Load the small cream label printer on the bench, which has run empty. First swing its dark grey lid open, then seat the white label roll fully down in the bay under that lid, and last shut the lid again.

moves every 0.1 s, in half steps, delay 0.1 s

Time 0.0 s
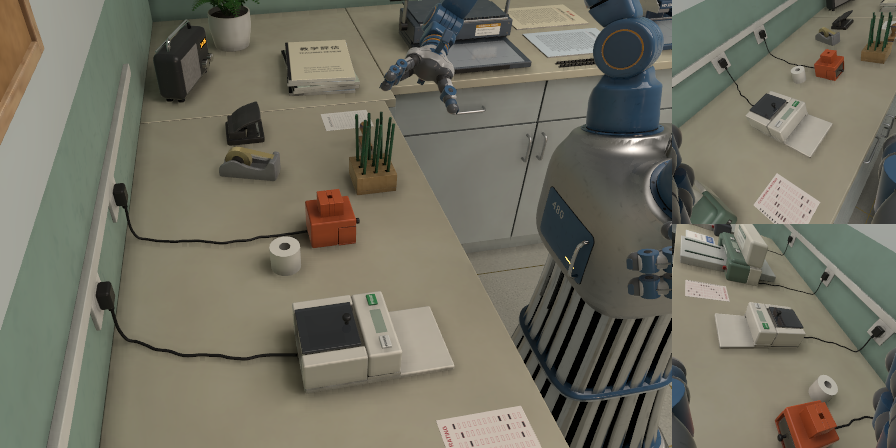C539 R544640528470528409408466520114t500428616i515570617m485570617e608563582 L596618381426538555565519574115t500572616i515429617m485429617e661550407

hold
R500506488503496505500t500505500i500494500m500494500 L491504505496500499500
R499514467508490511500t500511500i500488500m500488500 L478512511492502499500
R498524449513486518500t500511500i500489500m500489500 L462522520486502498500
R496530441517482521500t500510499i500490499m500490499 L447534528481502495500
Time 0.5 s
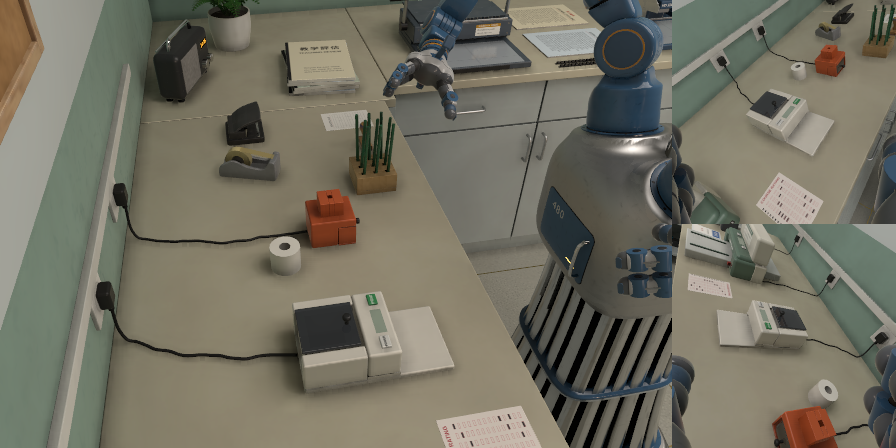C539 R544642524472530409409460514104t500435617i515562618m485562618e606564582 L593620383426541554565522573115t500572616i515429617m485429617e661550407

R496530435518480523500t500510499i500490499m500490499 L436538534479504494500
R498530435520480526500t500511500i500489500m500489500 L431540535477504494500
R499532433520480526500t500511500i500488500m500488500 L431542535475502494500
R499532433518480523500t500512500i500488500m500488500 L431542537472502495500
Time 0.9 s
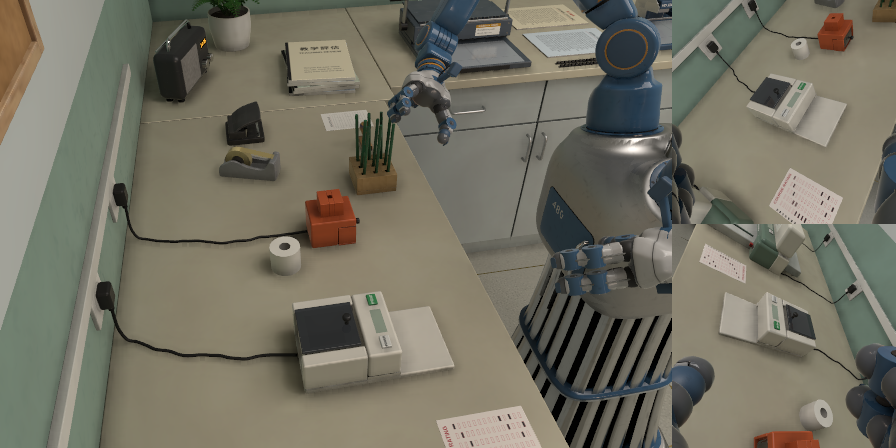C539 R543649509479539410418443495080t500447616i515550618m485550618e599567579 L579628390430552548568530566115t500572616i515429617m485429617e658550407

R496532435518480523500t500511500i500488500m500488500 L429542537472504495500
R496532435518480523500t500511500i500488500m500488500 L429540537475504494500
R499530433518480523500t500512500i500488500m500488500 L429540535475502494500
R499530433518480525500t500512500i500487500m500487500 L431542535475502494500
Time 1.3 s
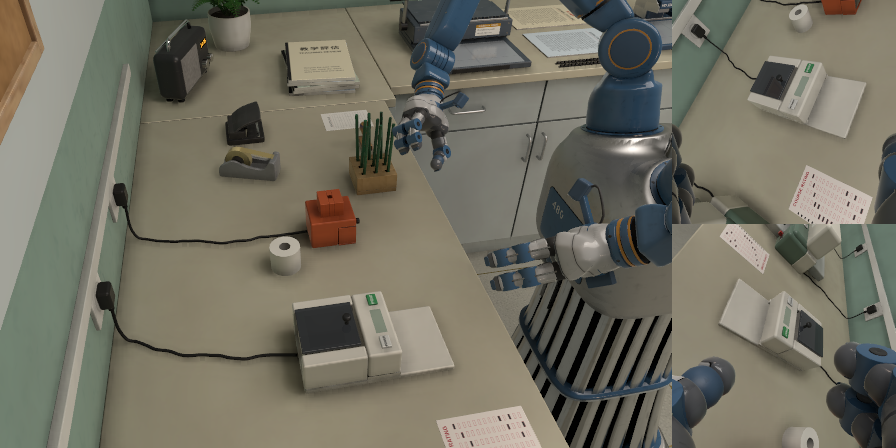C539 R543656495486547413432432474054t500460616i515537618m485537618e591571574 L563638398434564539572539558115t500572616i515429617m485429617e651552406

R499530433518480525500t500513500i500487500m500487500 L431542537475504494500
R498532435520482524500t500513500i500487500m500487500 L431540537474504496500
R497532433520482524500t500513499i500487499m500487499 L429540537474504496500
R497532433518480525500t500504498i500496498m500496498 L431542535475502494500
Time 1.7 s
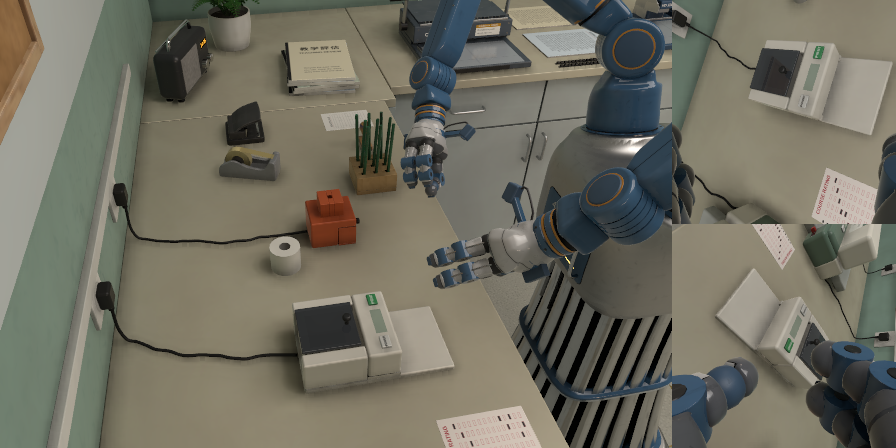C539 R542663480488557419450426455026t500474617i515524618m485524618e584576567 L547647406437573528575546547115t500572616i515429617m485429617e640556404

R497538431518480525500t500511495i500490496m500490496 L431542537475502494500
R496544426518480523500t500505500i500496500m500496500 L431542537474504496500
R494550424517482521500t500506497i500495498m500495498 L429542537472504495500
R492556424515484521500t500511493i500490494m500490494 L431542535473502494500
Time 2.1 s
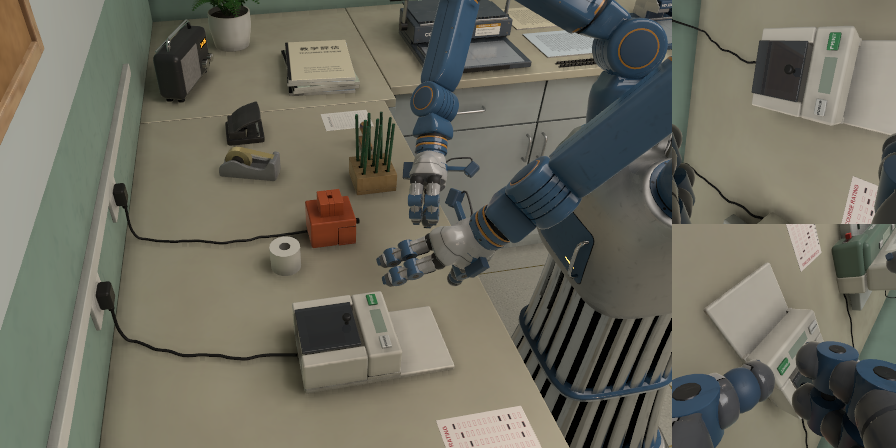C539 R542672464489565425473426439010t500483614i515516616m485516616e576582555 L532657413441580515578551535115t500572616i515429617m485429617e623560410

R489560429512488516500t500498501i500501500m500501500 L431540537475502494500
R488564435510492512500t500503499i500497499m500497499 L431540539475504494500
R488566439507494507500t500506496i500494497m500494497 L433540536477504494500
R487566443503496505500t500496503i500503503m500503503 L440538531476502496500
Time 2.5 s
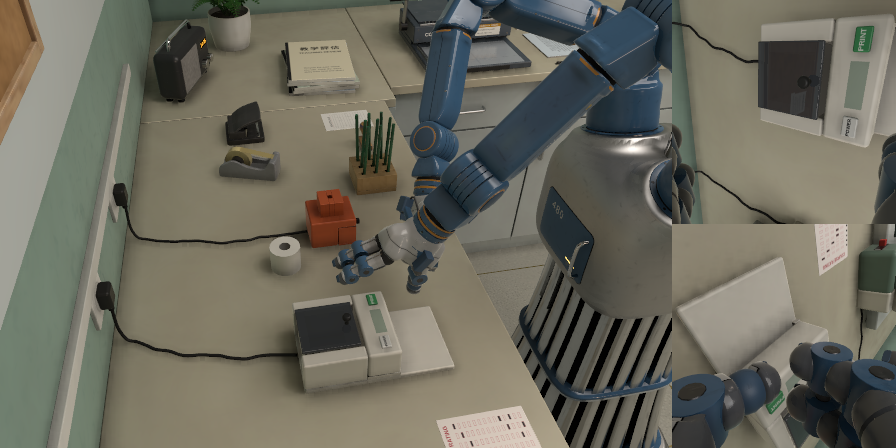C539 R539686448488570430486429431002t500487612i515512614m485512614e569593539 L516666421446584501582552523115t500572616i515429617m485429617e604566429

R489558456t500498502i500502502m500502502 L451530526480502497500
R493542468t500502499i500498499m500498499 L466520521486502498500
R495524483t500497502i500502501m500502501 L482510511
R499508492t500495503i500504502m500504502 L495504503498500500500
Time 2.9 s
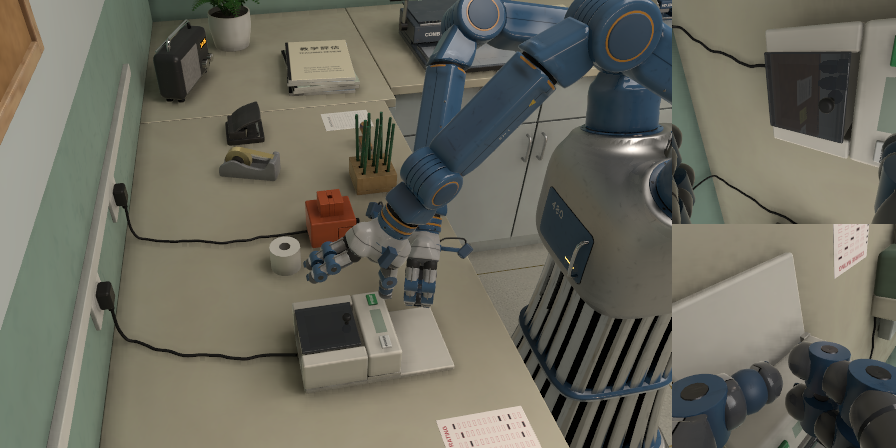C539 R537698440488571430488429430000t500488612i515511615m485511615e566604529 L506672426448585491584553515115t500572616i515429617m485429617e593576446

hold
Rt500497502i500503502m500503502
hold
hold
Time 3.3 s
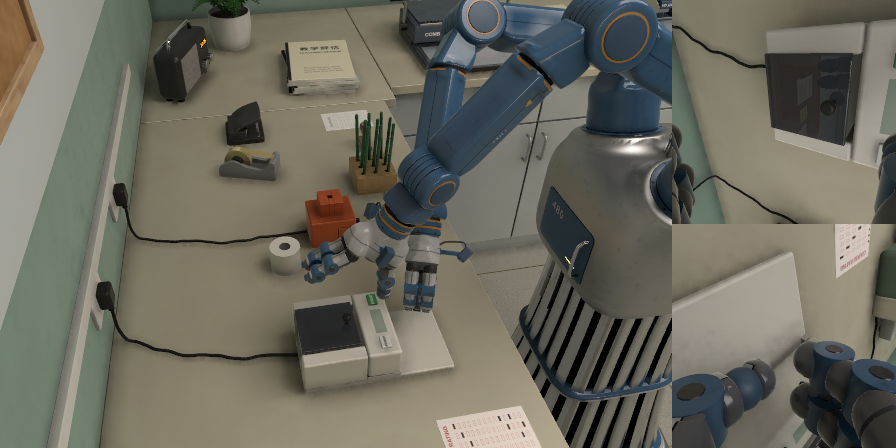C539 R537698439488571430488429430009t500483615i515515617m485515617e566606528 L506672426448585491584553515115t500572616i515429617m485429617e592577447

R498514489 L492512499
R494528477 L482524497
R491540468 L473538494
R491542468 L469544493
